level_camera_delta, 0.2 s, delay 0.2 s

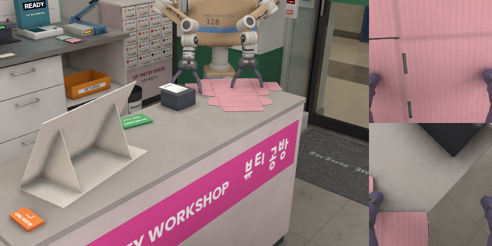R 11 750 2049, -7 90 -43, -100 -7 1, 126, tips 0 -70 148, 0 74 146. L 319 760 2128, 1 99 -14, -100 0 -5, 126, tips 0 75 145, 0 -75 146. Base. Camera 775, 0 41 91, 100 0 0

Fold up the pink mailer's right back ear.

R512481501500499482500t500491496i500500500 L501505502500499496493t500495502i500503502 B500500500
